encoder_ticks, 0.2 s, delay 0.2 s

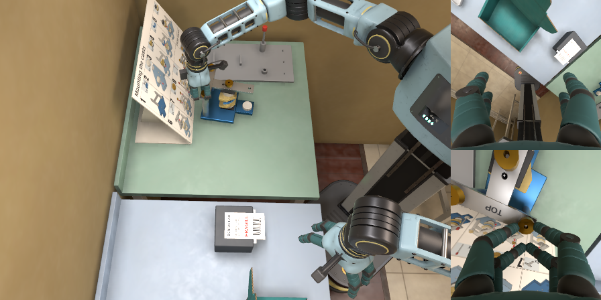R joints 1 80 -11 77 -97 78 101, 387 -595 144, 0 0 -100, 39 92 0, 20, tips 18 -17 131, 19 18 131, -19 6 127, -19 -7 127. L joints 108 13 -94 70 -73 96 -33, 520 32 385, 0 0 -100, 0 -100 0, 112, tips 19 66 131, 19 -66 131, -19 -66 131, -19 66 131. Torso joints 853. Camera 799 17 1139, -31 -35 -88, -78 63 2
2061,2963,1925,2919,942,2940,3201,20,18,-17,131,19,18,131,-19,6,127,-19,-7,127,3282,2201,979,2847,1215,3145,1674,112,19,66,131,19,-66,131,-19,-66,131,-19,66,131,853

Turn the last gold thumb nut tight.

1927,2994,2023,2917,986,2910,3805,5,18,-6,127,19,0,124,-19,2,125,-19,-2,125,3283,2200,979,2846,1215,3145,1673,112,19,66,131,19,-66,131,-19,-66,131,-19,66,131,852
